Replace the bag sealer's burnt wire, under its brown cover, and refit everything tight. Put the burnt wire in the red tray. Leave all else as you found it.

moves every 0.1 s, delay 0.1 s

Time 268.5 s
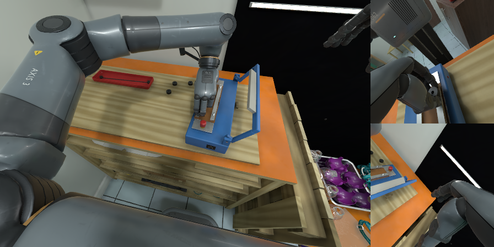C553 R595539333500600500493500600096t517487622i529606623m506607625r482607621e625535235 L510590338500600500506500600020t517471624i525435625m506434624r486457557e439532323

L499500500500453500500i500496500m500498500r500502506
L498500500500448500500t500502500i500498500r500503507e456488485
L499500499500445500500r500501506
L500499499500446499500r500500504e460480477
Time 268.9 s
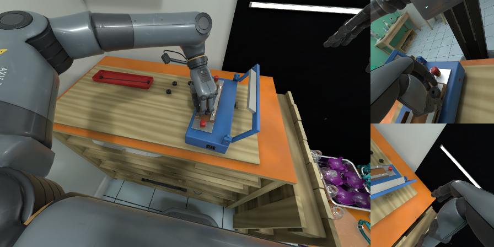C553 R595539333500600500493500600096t517487622i529606623m506607625r482607621e625535235 L510590338499600500435499576028t517476624i526431625m506431624r487460563e419527317

L500500499501448499500r500500503
L499500500501451500500
L500500499500459499500e486474480
L501499499500467499500e497468482
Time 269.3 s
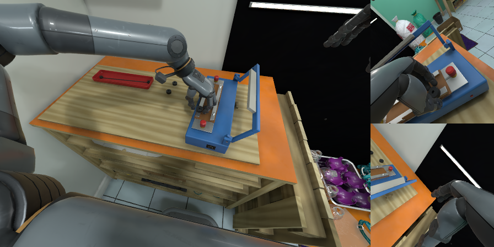C553 R595538333500600500493500600096t517487622i529606623m506607625r482607621e625535236 L510590338499600499400499510027t517475624i525431625m506431624r487460566e409516308

L501500500501471500500e508461483
L500500500501472500500e514461483
L500499499500472500500
L499500498500473500500
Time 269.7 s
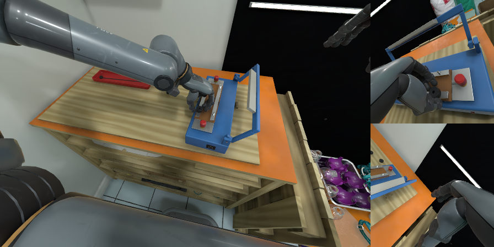C553 R595539333500600500493500600096t517487622i529606623m506607625r482607621e625535236 L510590338500600500404500471027t517475624i525431625m506431624r487460567e412504302

L499501500500473499500
L500500501500470499500
L501500501500459500500e511502509
L502500500500450500500
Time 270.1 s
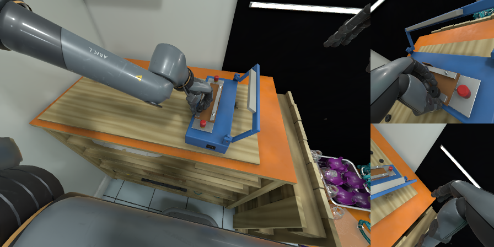C553 R595538333500600500493500600096t517487622i529606623m506607625r482607621e625535235 L510590337500600499430499428027t517475624i525431625m506431624r487460567e414504303

L503499500501446500500e540489514
L502499500501446500500
L501499501500446500500e554487509
L500500501500445500500
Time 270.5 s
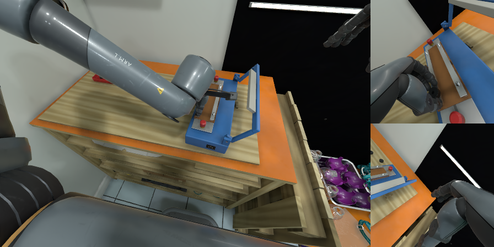C553 R595539333500600500493500600096t517487622i529606623m506607625r482607621e625535236 L511591338501600499503499400027t517475624i525431625m506431624r487460567e432499309

L500500500500445501500e552498505
L500501499499446501500
L500500499499450501500
L500500499499458501500e529506503
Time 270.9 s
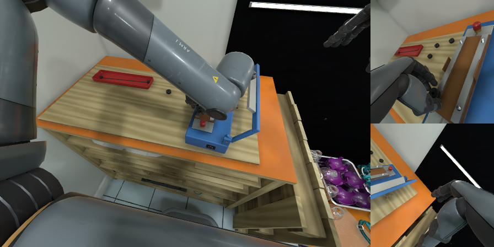C553 R595538333500600500493500600096t517487622i529606623m506607625r482607621e625535236 L510590339501600500575499434027t517475624i525431625m506431624r487460567e451501311

L500500499499478500500
L500500499500493500500
hold
hold
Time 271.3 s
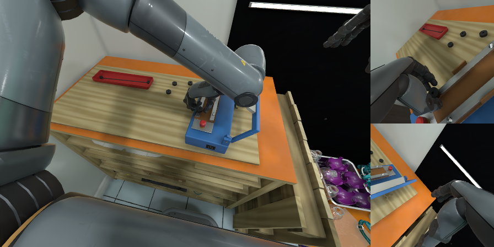C553 R595539333500600500493500600096t517487622i529606623m506607625r482607621e625535235 L511591338501600500591500459027t517475624i525431625m506431624r487460567e455501311

Lt500495500i500505500m500504500
Lt500494500i499506500m500505500
Lt499494500i499506500m500505500
Lt500500499i499506500m500505500
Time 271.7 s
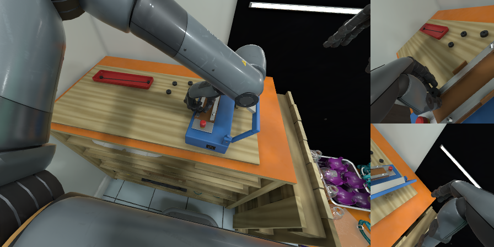C553 R595539333500600500493500600096t517487622i529606623m506607625r482607621e625535235 L511591338500600500591500459021t517472624i525435625m506435625r487460567e455501311

Li500501499m500505500
Lt500495499i500504499m500501500
Lt501486497i500506498m500502498r500500498
Lt501481495i499509497m500504497r500500497
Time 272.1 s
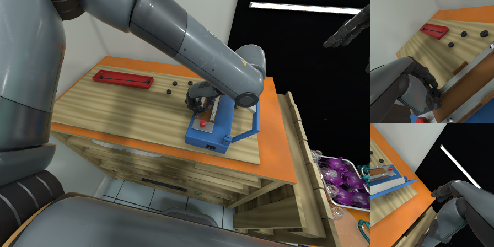C553 R595539333500600500493500600096t517487622i529606623m506607625r482607621e625535235 L511591338500600500591500459018t517472624i525437625m506438625r487460567e455501311

L500500499500506500500t501483495m500505497
L499500500500523500500t502485496r500500497
L499500500500539500500r500500497
L499500500500549500500t502485496m500506498r500500497e466493495
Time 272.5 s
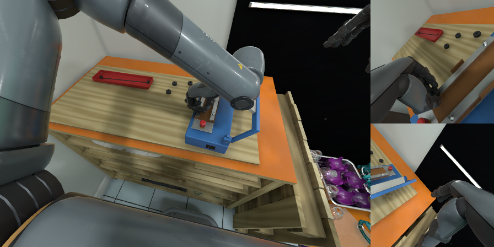C553 R595539333500600500493500600096t517487622i529606623m506607625r482607621e625535235 L510591338500600500583500445016t516470623i525437625m506438624r487460563e452501311

L499500500500553500500t502482495i499510497r500500497
L499500500500554500500t502480494i499511497m500507498
L499500500499554500500t502479493i499512497m500507497r500499497e447505493
L499500500499554499500
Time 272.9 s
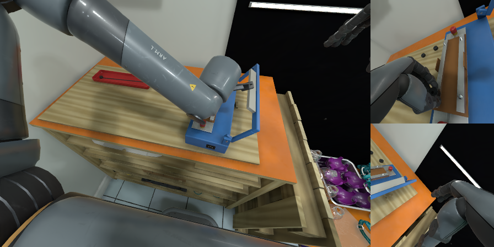C553 R595538333500600500493500600096t517487622i529606623m506607625r482607621e625535236 L511591338500600499511499401016t517470624i525437625m506438624r487460559e430500308

L499500500500554499500i499512496e450513488
L499500500500555499500r500499499
L499500500500551500500e473503486
L499500500500539499500e492492488
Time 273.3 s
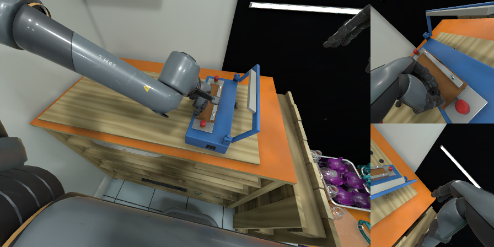C553 R595539333500600500493500600096t517487622i529606623m506607625r482607621e625535235 L511591337500600499435499424015t517469623i525437625m506438624r487458557e413504303

L499500500500528499500
L499500500500524500500
L499500501500523500500e510489497
L500500501500524500500e499507506
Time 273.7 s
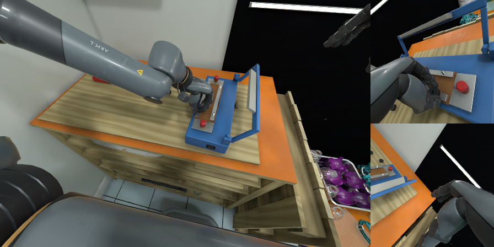C553 R595539333500600500493500600096t517487622i529606623m506607625r482607621e625535236 L510591337500600499409500459015t517469623i525437625m506438624r487458557e415498300

L500500501500525500500e487529514
L500500501500526500500e484539517
L500500501500527501500e488540517
L500500501500533501500e496542520
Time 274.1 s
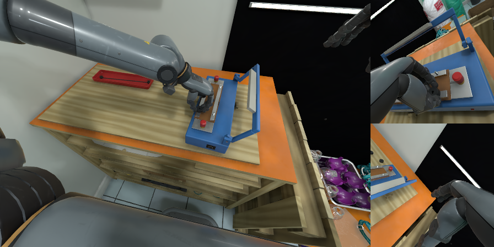C553 R595539333500600500493500600096t517487622i529606623m506607625r482607621e625535235 L511591338500600500400500496015t517469623i525437625m506438624r487458557e410513307

L499500501500543500500
L499500501500550500500
L500500501500553500500t501481494m500508497r500499499
L500500501499554501500e541519522
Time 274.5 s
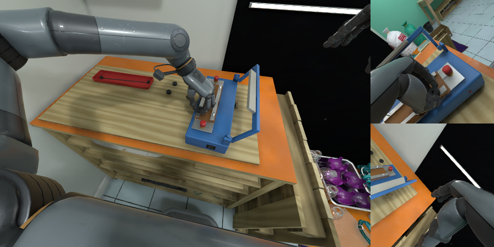C553 R595539333500600500493500600096t517487622i529606623m506607625r482607621e625535235 L510591338500600500419500558015t517469623i525437625m506438624r487458557e417528317

L500500500500555501500
L500500500500554501500
L500500500500549501500e542503509
L500500500500538501500
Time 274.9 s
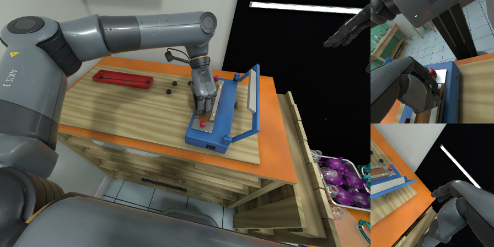C553 R595539333500600500493500600096t517487622i529606623m506607625r482607621e625535235 L510591338501600500477500597015t517469624i525437625m506438624r486457556e431532322

L500499500501519501500
L500499500501506501500
hold
hold
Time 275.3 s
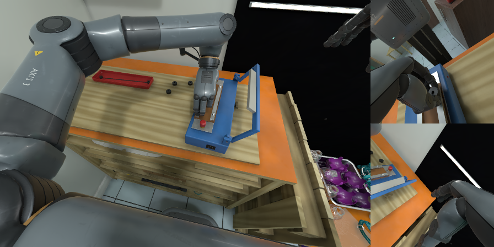C553 R595538333500600500493500600096t517487622i529606623m506607625r482607621e625535235 L510590338501600500512500599015t517469624i525437625m506438624r486457556e440532324

L500499500500499500500t500489497i499507498m500504498
L500499500500498500500t500499500i500501500m500501500
Lt500501500i500499500m500499500
L500499500501496500500t500501500i500499500m500499500
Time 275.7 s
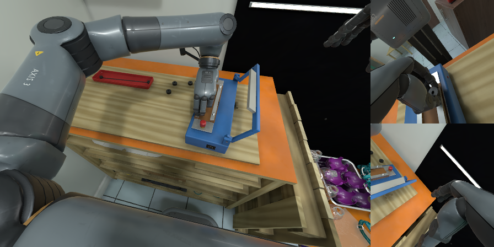C553 R595539333500600500493500600096t517487622i529606623m506607625r482607621e625535236 L510590338500600500510500600018t517471624i525436625m506438624r486457556e440532324

L500500500500481500500t500502500i500498500m500498500e486494497
L499500499500465500500t500502500i500498500m500497500
L498500499500454500500t500504500i500496500m500496500r500501503
L498500499500448500500i500497499m500496500r500501505e457488486
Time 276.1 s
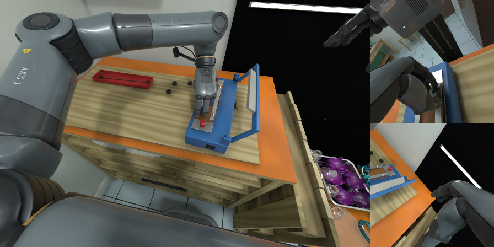C553 R595539333500600500493500600096t517487622i529606623m506607625r482607621e625535235 L510590338500600500473500596023t517473624i525433625m506435625r486457556e429530321

L499500500500446500500t500502499r500501505
L500499500500446499500t500500499r500501505e460481478
L500500499500449499500t500499500r500501505
L500500499500451500500r500501504
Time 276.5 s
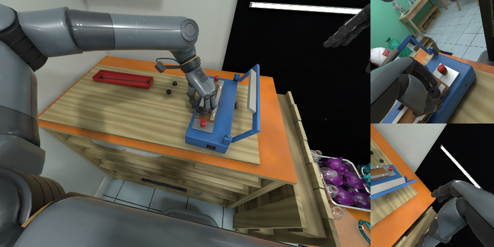C553 R595539333500600500493500600096t517487622i529606623m506607625r482607621e625535236 L510590338499600500412499547028t517475623i526431624m506432625r487459563e413522313

L500500499500457500500r500501503e485473479
L500499499501466499500e496469482
L500500500501469499500
L501500500500470499500e506474487
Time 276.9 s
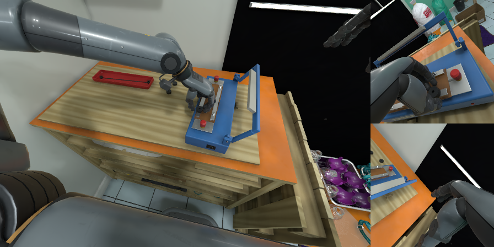C553 R595539333500600500493500600096t517487622i529606623m506607625r482607621e625535236 L510591338499600499400499494027t517475624i526431624m506432625r487460566e409513306

L500500499500471500500
L500500498500472500500
L500500499500472500500e499502501
L500500501500467500500
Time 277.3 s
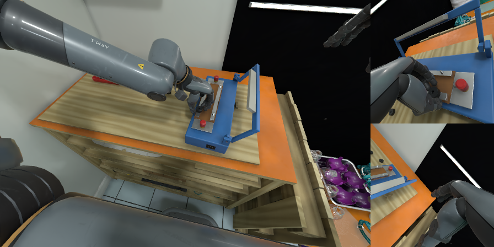C553 R595539333500600500493500600096t517487622i529606623m506607625r482607621e625535236 L510591337500600499412499453027t517475624i526431624m506432625r487460566e410505302

L501500501500457500500
L502500500501449499500e527496514
L502499500501446499500
L502499501501446500500e549487513
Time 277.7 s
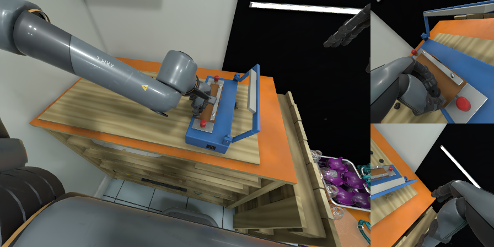C553 R595539333500600500493500600096t517487622i529606623m506607625r482607621e625535235 L510591337500600498457499410027t517475624i526431624m506432625r487460566e416506306

L501500501500445501500
L501500500500446501500e554492508
L500500500499446501500
L500500500499446501500e545502505
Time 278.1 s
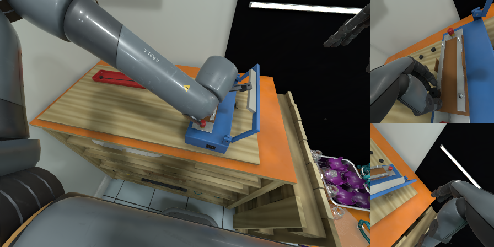C553 R595539333500600500493500600096t517487622i529606623m506607625r482607621e625535236 L511591338501600500536499407027t517475624i526431624m506432625r487460566e437502311

L500500499500450500500
L501500498500460500500
L500500498499480501500
L500500499499494501500
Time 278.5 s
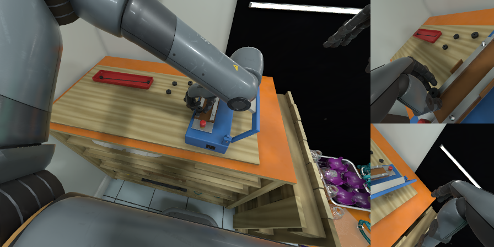C553 R595539333500600500493500600096t517487622i529606623m506607625r482607621e625535235 L511591338501600500590499457027t517475624i526431624m506432625r487460566e453504313

hold
hold
L500500500t500495500i500503500m500504500
Li500504500m500505500
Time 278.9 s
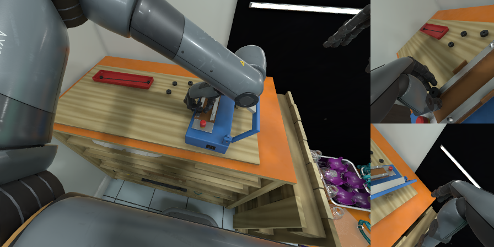C553 R595539333500600500493500600096t517487622i529606623m506607625r482607621e625535235 L511591338500600500591500459027t517475624i526431624m506432625r487460566e454504313

Lt500495500i500504500m500505500
Lt499500500i500504500m500505500
Li500504500m500501500
Li500504500
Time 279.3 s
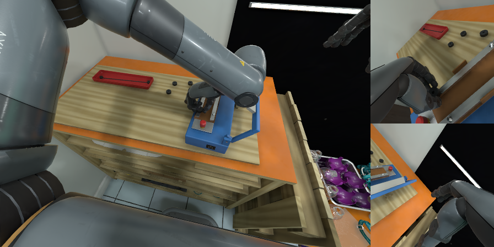C553 R595539333500600500493500600096t517487622i529606623m506607625r482607621e625535235 L511591338500600500591500458020t517472624i525437625m506436625r487460566e454504313

Lt500495499i500500499m500502499
Lt501488497i500503499m500506498r500500498
Lt502483495i500505498m500508497r500500497
Lt501485496
L499500500500507500500i500506498r500500497
L499500500500525499500t501487496m500508497r500500497
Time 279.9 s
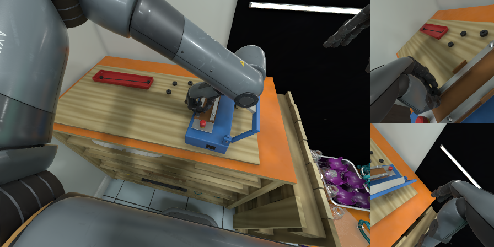C553 R595539333500600500493500600096t517487622i529606623m506607625r482607621e625535235 L511591338500600500591500458016t517470623i525437624m506437625r487460564e454504313

L499500500500541499500e474492496
L499500500500549500500t501486496r500500497
L499500500500552500500t501483495i500506499m500509497
L500500500500554500500t501481494i499507498m500509496r500499497e451501493
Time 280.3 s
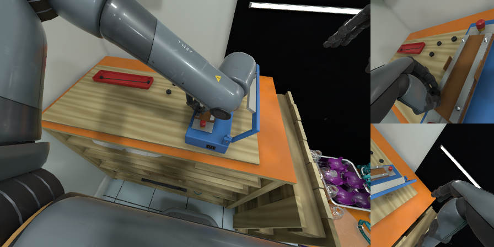C553 R595539333500600500493500600096t517487622i529606623m506607625r482607621e625535236 L511591338500600499548499412016t517470623i525437624m506438625r487460560e438502312

L499500500500554499500t502480494i499508498m500510496
L499500499500554499500e447510488
L499500500500554500500r500499499
L499500500500555500500
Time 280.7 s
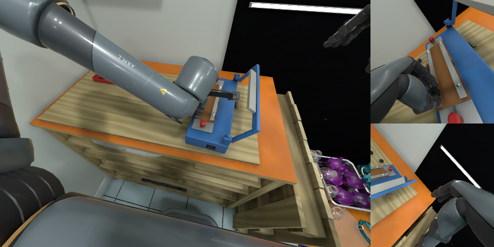C553 R595539333500600500493500600096t517487622i529606623m506607625r482607621e625535235 L511591337500600499468499405016t517469624i525437624m506437625r487459558e417506307

L499500500499550499500e475502485
L499500500499539499500e492491487
L499500500500530499500
L499500500500525500500
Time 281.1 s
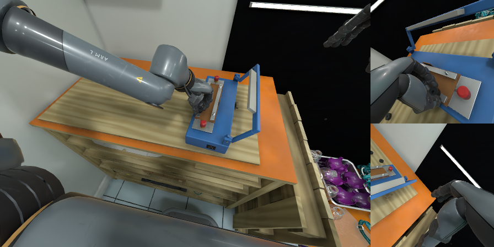C553 R595538333500600500493500600096t517487622i529606623m506607625r482607621e625535236 L511590337500600499416500446016t517469623i525437624m506437625r487458557e411504302

L499500501500525500500e505496501
L500500501500526500500e497514509
L500500500500527500500e490530514
L500500500500528500500t500481494r500499499e491537516
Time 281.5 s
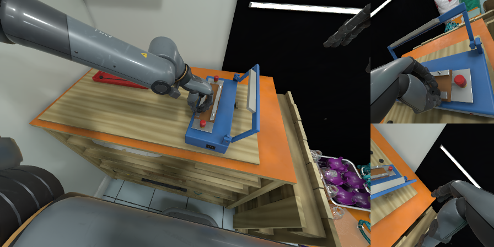C553 R595539333500600500493500600096t517487622i529606623m506607625r482607621e625535236 L510591338500600500403500477016t518469624i525437624m506437625r487458557e411505303

L500500500500532501500e496541519
L499500500500542501500e507542523
L499500501500550500500
L500500501499554500500
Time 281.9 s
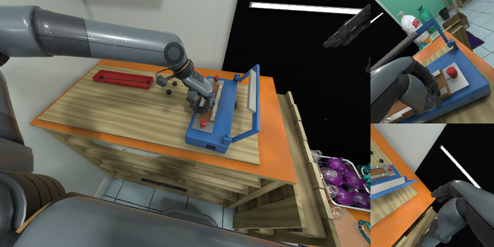C553 R595539333500600500493500600096t517487622i529606623m506607625r482607621e625535235 L510591338499600500404499527016t517469624i525437624m506437625r486457556e410522311

L500500501500555500500e541518523
L500500500500555500500
L500500500500554501500
L500500500501550501500e543503510
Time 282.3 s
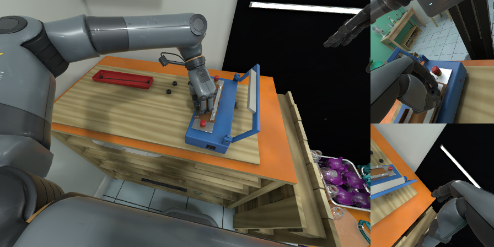C553 R595539333500600500493500600096t517487622i529606623m506607625r482607621e625535235 L510591338501600499463501593016t516469624i525438624m506437625r486457556e430534322

L500500500501541501500e536494505
L500500500501522501500
L500500500501507501500
hold
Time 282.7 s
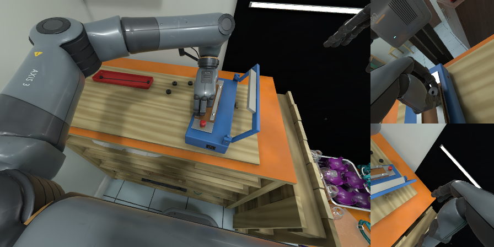C553 R595539333500600500493500600096t517487622i529606623m506607625r482607621e625535235 L510591338501600499510501599016t516469624i525438624m506437625r486457556e439532324

hold
Lt501488496i500505498m500507497
L500499500501499501500t500497499i500501499m500502499
L500499500501498500500t500501500i500499500m500499500
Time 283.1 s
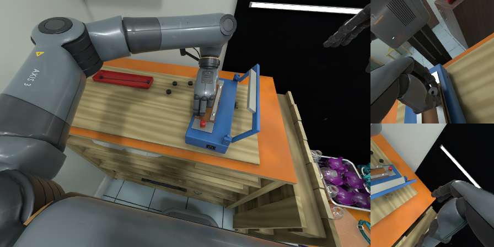C553 R595539333500600500493500600096t517487622i529606623m506607625r482607621e625535236 L510591338500600500511500599016t516470624i525437624m506437625r486457556e440532324

L500499500500495500500t500501500i500499500m500499500
L500500500500481500500t500502500i500498500m500498500
L500500500500465500500t500502500i500497500m500498500
L499500499500454500500t500504500i500495500m500496500r500501503e462492491
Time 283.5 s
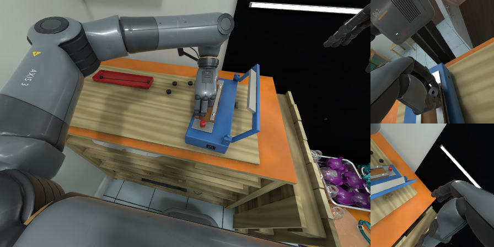C553 R595539333500600500493500600096t517487622i529606623m506607625r482607621e625535235 L510591338500600500490500600021t516472624i525435624m506435625r486457556e433532323

L498500499500448500500i500495501r500501505
L499499499500446499500t501502500i500498501r500501505e455484481
L500499499500447499500r500501505
L500499500500448499500i500502500r500501505e466478476
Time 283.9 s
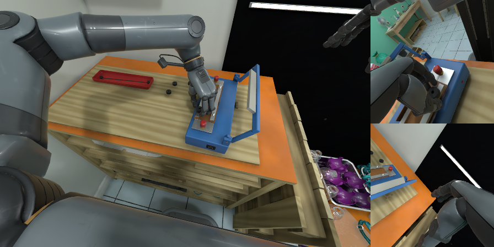C553 R595539333500600500493500600096t517487622i529606623m506607625r482607621e625535235 L510591338499600500423500564028t517476624i526430625m506431625r487458561e416526315

L500500500500449500500r500501505
L500500499500458500500e485472479
L501500498501467499500e496467482
L501500499501471499500e507461483
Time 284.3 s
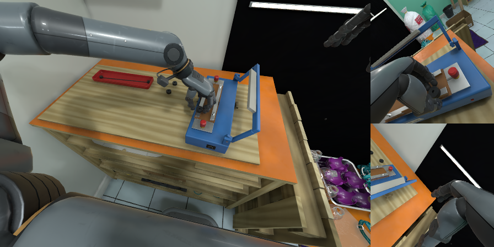C553 R595538333500600500493500600096t517487622i529606623m506607625r482607621e625535236 L510590338499600499400499506028t517476624i525432625m506431625r487460566e409517308

L500500500501472500500e512462484
L500500500500473500500
L500500499500474500500
L499500499500474500500
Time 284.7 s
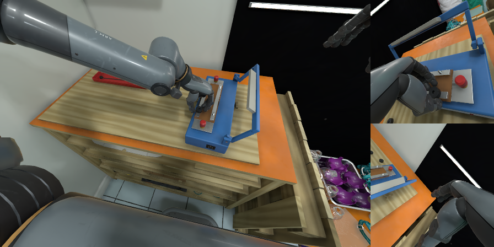C553 R595539333500600500493500600096t517487622i529606623m506607625r482607621e625535236 L510591338500600499408499460028t517476624i525432625m506431625r487460567e412503302

L500500501500473499500e498507503
L501499501500464499500
L501500500500453500500e519499512
L502499500501447500500
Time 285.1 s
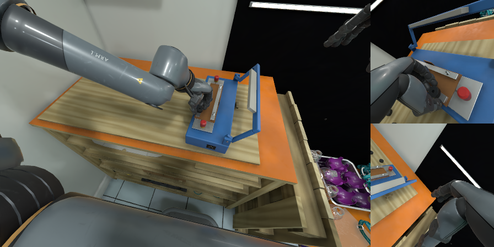C553 R595538333500600500493500600096t517487622i529606623m506607625r482607621e625535236 L510591337500600498439499421028t517476624i525432625m506431625r487460567e415504305

L502499500501446500500e546488513
L501500501500445500500
L501500501500446500500e554491508
L500500500500445501500
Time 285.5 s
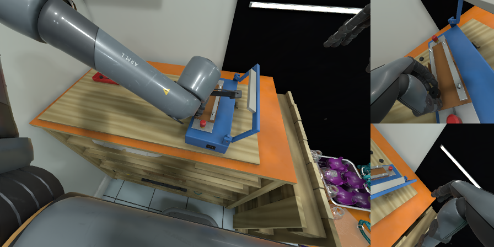C553 R595538333500600500493500600096t517487622i529606623m506607625r482607621e625535236 L511591338501600499505499400028t517476624i525432625m506431625r487460567e430501309

L500500499500445501500e549500505
L501500499499448501500
L501500499499454501500
L500500499499470500500
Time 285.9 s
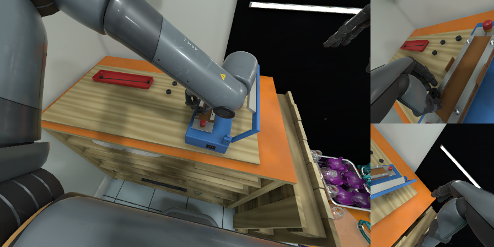C553 R595539333500600500493500600096t517487622i529606623m506607625r482607621e625535236 L511591339501600500582500442028t517476624i525432625m506431625r487460567e453502312

L500500499499488500500
hold
hold
Lt500498500i500504500m500503500
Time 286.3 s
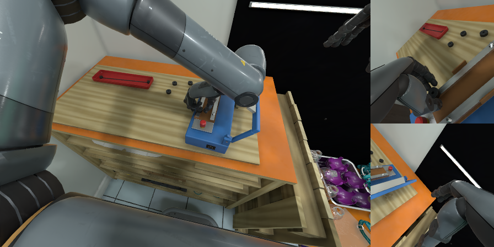C553 R595539333500600500493500600096t517487622i529606623m506607625r482607621e625535236 L511591338501600500591499459028t517476624i525432625m506431625r487460567e455503312

Lt500495500i499507500m500506500
Lt500495500i499507500m500506500
Lt500495500m500506499
Lt500500499i500502499
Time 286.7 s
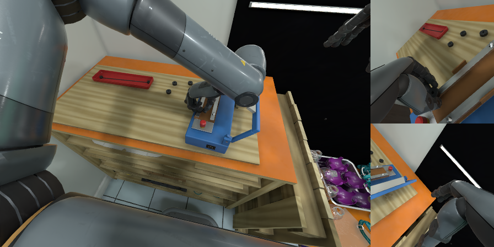C553 R595539333500600500493500600096t517487622i529606623m506607625r482607621e625535235 L511591338500600500591499459019t517472624i525436626m506437625r487460567e455503312

Lt500493498i499506498r500500499
Lt501485496i499510497m500506497r500500497
L500500499t501484496i499511497m500507497
L500500499500501500500t502486496i499509497m500506497r500500497
L500500500500516500500r500500497
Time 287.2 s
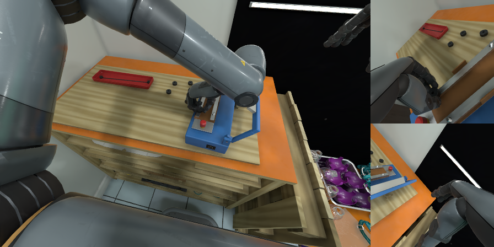C553 R595539333500600500493500600096t517487622i529606623m506607625r482607621e625535235 L511591338500600500591499458017t517471623i525437625m506438625r487460564e455503312

L499500500500534500500t502485496i499511497m500507497r500500497e481491496
L499500499500546500500t502486496i499510497m500506498r500500497
L499500499500552500500r500500497
L500500500500554499500t501484495i499511496m500506497e453498494
